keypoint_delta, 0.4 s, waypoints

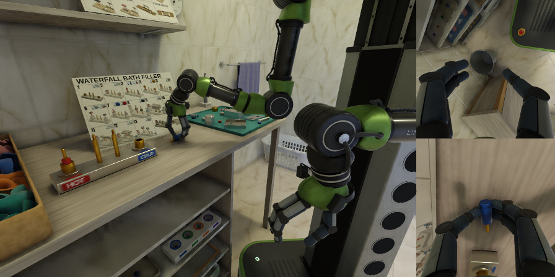R -135 294 795, 1 100 -3, 89 -3 -46, 16, tips 0 -16 145, 12 17 146, -12 17 146. L 169 341 309, -38 93 -1, 93 38 4, 60, tips 0 39 145, 12 -38 146, -12 -38 146. Base. Camera 314, -1 36 93, 100 2 0

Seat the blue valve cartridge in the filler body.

R501502500513500494487500507t500508497i500492497m500493498 L500500500504502500496498500t500500500i500499500m500499500
